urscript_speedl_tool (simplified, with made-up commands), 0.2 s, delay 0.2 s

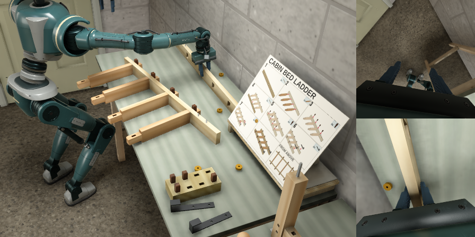R 135 929 1605, 11 99 5, -93 12 -35, 26. L -442 850 2264, -2 100 -4, 85 0 -52, 75. Base. Camera 964, 0 60 80, 100 0 0

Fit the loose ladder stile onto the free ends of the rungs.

right: speedl(in_tool([0.000, -0.002, -0.019, 0.00, 0.00, 0.00]), a=5)
right: rq_move(254)
left: speedl(in_tool([0.000, 0.000, 0.000, 0.00, 0.00, 0.00]), a=5)
left: rq_move(81)
set_base([0.000, 0.000, 0.00])
